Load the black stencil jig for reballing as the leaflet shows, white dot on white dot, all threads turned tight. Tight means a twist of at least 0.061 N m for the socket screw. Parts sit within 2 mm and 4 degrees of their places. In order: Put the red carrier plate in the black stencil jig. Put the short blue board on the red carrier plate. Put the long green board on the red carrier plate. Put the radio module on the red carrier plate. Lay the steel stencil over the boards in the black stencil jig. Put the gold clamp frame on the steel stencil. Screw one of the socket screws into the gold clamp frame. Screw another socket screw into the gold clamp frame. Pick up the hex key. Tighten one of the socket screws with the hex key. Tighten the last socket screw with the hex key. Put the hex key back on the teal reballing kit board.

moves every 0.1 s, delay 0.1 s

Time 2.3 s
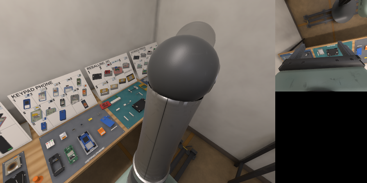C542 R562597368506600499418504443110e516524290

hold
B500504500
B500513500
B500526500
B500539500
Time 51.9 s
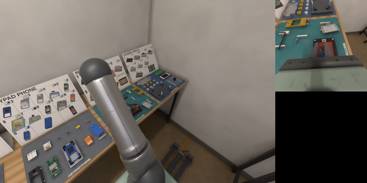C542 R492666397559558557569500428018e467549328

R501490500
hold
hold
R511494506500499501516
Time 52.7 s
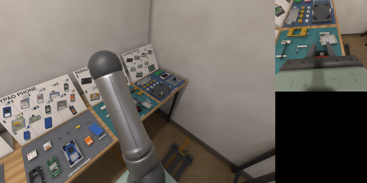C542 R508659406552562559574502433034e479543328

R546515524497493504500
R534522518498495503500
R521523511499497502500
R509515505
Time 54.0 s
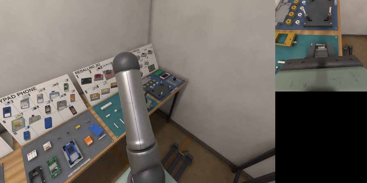C542 R524673414544566561579503439034e489552343

R500503500
hold
hold
R500500500500500500466
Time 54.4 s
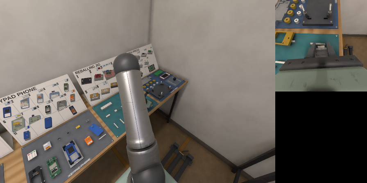C542 R524674414544566561579503439034e489553343

hold
hold
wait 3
R500497500
R499494499500501500500
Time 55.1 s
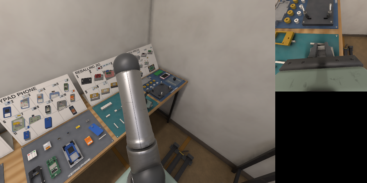C542 R524674414544566561579503439023e489552343

R495486495500507499500
R490478490501515498500e475491482
R486477487502520498500e478492483
R486482485502523498500e484496489
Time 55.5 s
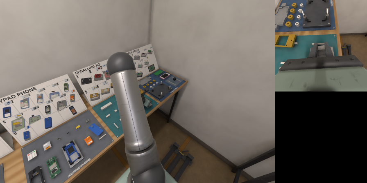C542 R521667411554565554569503428023e482549337

R485485483501526497500e488501495
R483489481500532496500e488508504
R482494479500537496500e487517513
R480499478500539495500e487524519
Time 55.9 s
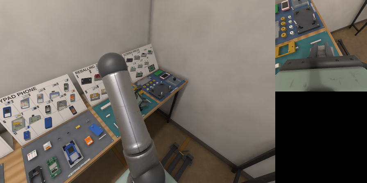C542 R514661404574561527532503405023e476552338

R480500478499539495500
R480501479498539495500
R480502478497539496500
R481504478497537496500
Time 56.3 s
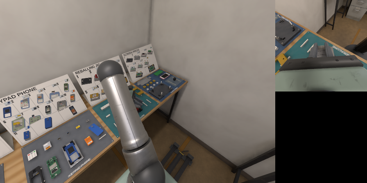C542 R505661394581555479474501403023e473564347

R481506479497535496500
R482508481497529497500
R486508485498522498500
R493505491499512499500
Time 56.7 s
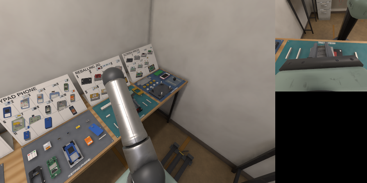C542 R498664386564550442433500426023e474575354

R498502497499504500500
hold
hold
R500501500
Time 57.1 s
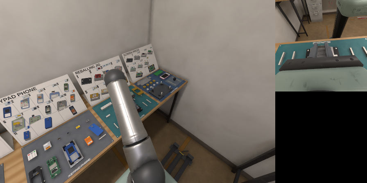C542 R496665384560549437428500431023e474575355

R500503500500499499500
R500504500
R500505500
R500506500
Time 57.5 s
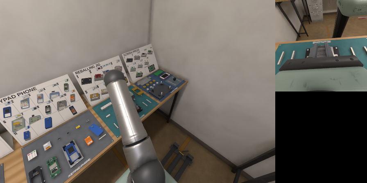C542 R496666384561549438429500430023e474577355

R500506500
R500505500
R500503500
hold
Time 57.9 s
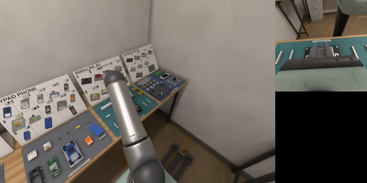C542 R496668384561549438429500430023e473578356

hold
R500500500500500500510
R500500500500500500506
hold
hold
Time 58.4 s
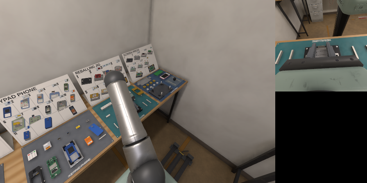C542 R496669384561549438429500430029e473578356

R500499500
R500495500
R500491502500499500500
R502489513500492501500
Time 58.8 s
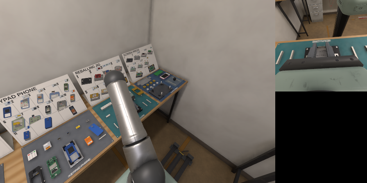C542 R496666384562549438429500430029e473577355

R505489527500484502500
R508491540500474502500
R509493548499465503512
R509496551498461503500
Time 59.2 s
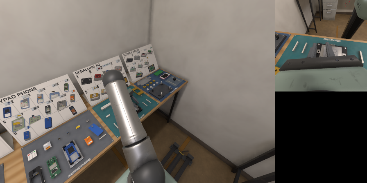C542 R499662401578551465460498408041e472575353

R510498550498459503500
R509500549498458503500
R508501548498459502500
R509505550498461502500
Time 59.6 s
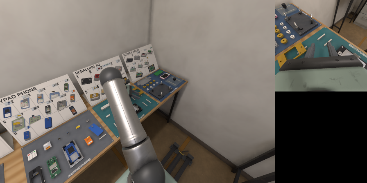C542 R503662423583554514521493402041e471569350

R509509549497463502500
R507512540497471501500
R505513530498480501500
R503509517499489501500
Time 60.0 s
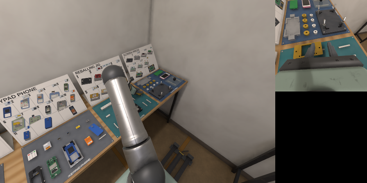C542 R506667441569557545560490421041e475569351

hold
hold
hold
hold
R500505500503499497500e494507501
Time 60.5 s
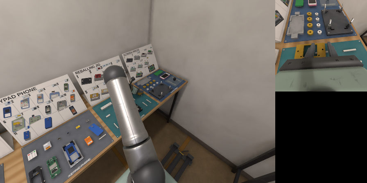C542 R507667442567557547563490423041e475569351

R500509500505499494500e487513502
R499511499504499495500e489513503
R500511499e494510503
R500508500
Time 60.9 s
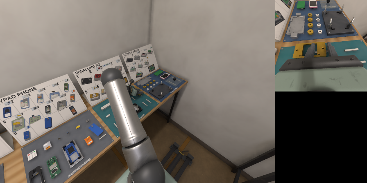C542 R507671442570551551563491423041e471574353

R499504500
hold
hold
R500500500500500500460
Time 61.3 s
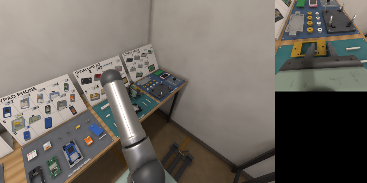C542 R506673442570550551563491423041e471575353

hold
hold
hold
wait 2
R501497500
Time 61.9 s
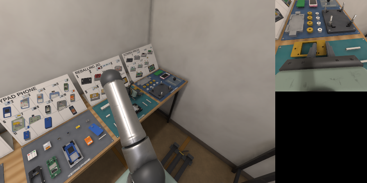C542 R506673442570550551563491423030e471575353

R500494499500501500500
R497489492500506500500
R492485482501511500500
R487481470502518501500
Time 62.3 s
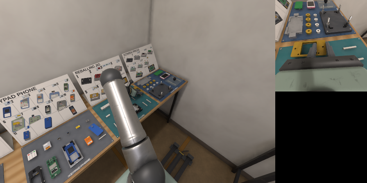C542 R505668438574550545556491418030e470572351

R485479460502526501500
R483484455501532500500
R481492454501535500500
R482497455502537500500
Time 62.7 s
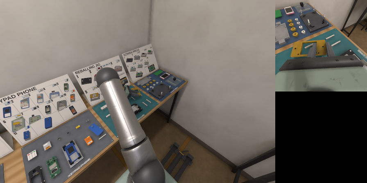C542 R498661419586550510515494401030e467571349

R482500455502537499500
R482501455502537499500
R483502455502536499500
R483504456501534499500
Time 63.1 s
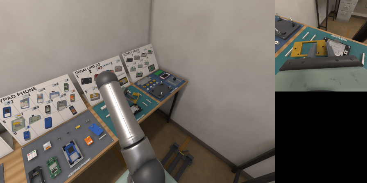C542 R490661399579550465461498408030e466577352

R483506457501531499500
R486507464501525499500
R490506474501517499500
R495504486500509499500
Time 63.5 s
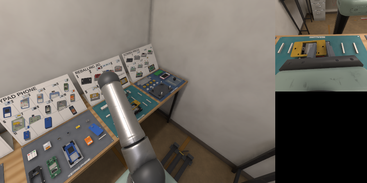C542 R484664383562550439430500429030e468577352

hold
hold
hold
R500502500
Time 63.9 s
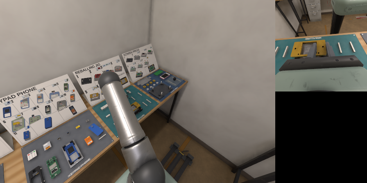C542 R483664382560550438428500430030e468577353

R500504500501500500500
R500504500
R500504500
R500506500
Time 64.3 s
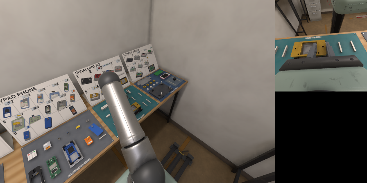C542 R483666382560550438428500430030e468578353

R500506500
R500505500
hold
R500501500
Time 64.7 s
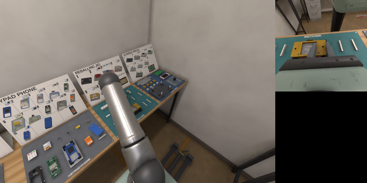C542 R483668382560550438428500430030e468579354

hold
hold
R500500500500500500510
R500500500500500500505
hold
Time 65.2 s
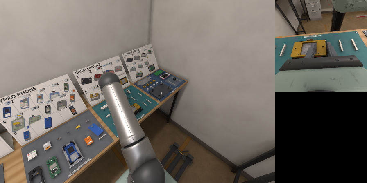C542 R483668382560550438428500430036e468579354

hold
R500498500
R500495500
R497492502500495501500
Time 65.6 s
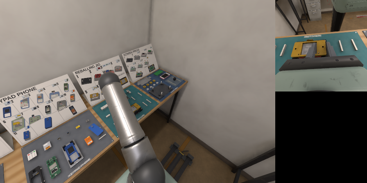C542 R483667382560550438428500430035e468579353

R492490505500486501500
R487490507501477501500
R484492510501468501500
R483495511501462502483
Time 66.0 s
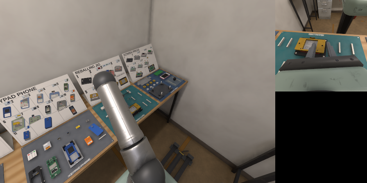C542 R478663385576552462455500411035e461573346

R483497511501460502500e486476473
R484499511501460502500
R483501511500460502500
R483503510500461502500
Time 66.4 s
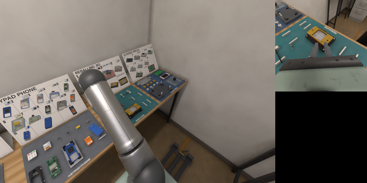C542 R471663390583554513515500401018e456563334

R483507510499462502500
R484512509499467502500
R486515508499474502500
R491513506500483501500
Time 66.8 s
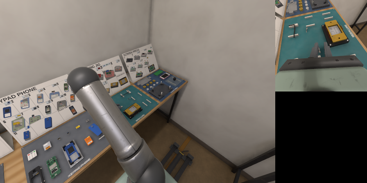C542 R464668394565557550561499421018e454558327

R496506502500493501500
R499502500
hold
hold
R500505500
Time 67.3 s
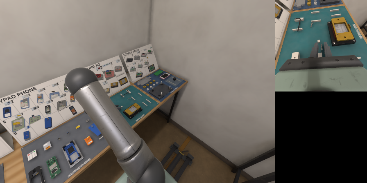C542 R463670395562558554566500425018e454558326

R501510500
R500512501
R500510500
R500506500
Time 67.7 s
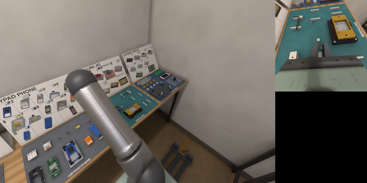C542 R463674395562558554566500425018e452561328

R500503500
hold
hold
R500500499500500500482
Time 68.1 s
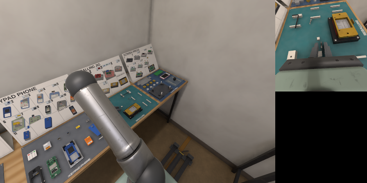C542 R463675395562558554566500425018e451562328

hold
R500500500
hold
hold
hold
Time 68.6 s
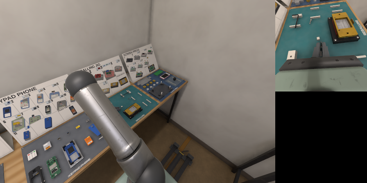C542 R463675395562558554566500425007e451562328

R500498500
R501494499499500501500
R505483496495499506500
R509473493489498513500
R514472491481497520500
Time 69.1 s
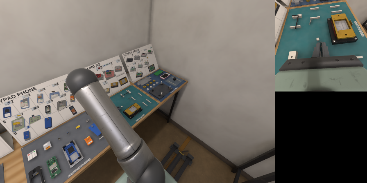C542 R464670394557564551567500426007e461551326

R516477489476495524500
R515485491476495524500
R512492493478495523500
R511496495478495521500
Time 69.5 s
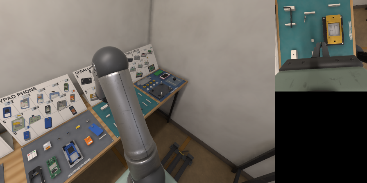C542 R471661390527592527572499430007e490538325

R512498494478496521500
R512499494477496521500
R513501494475495522500
R514504493473495523500
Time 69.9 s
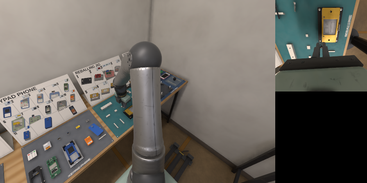C542 R476660387497600495577499436007e513541333

R514507493475495521500
R511509493480496516500
R507507495488498509500
R503503498495499504500
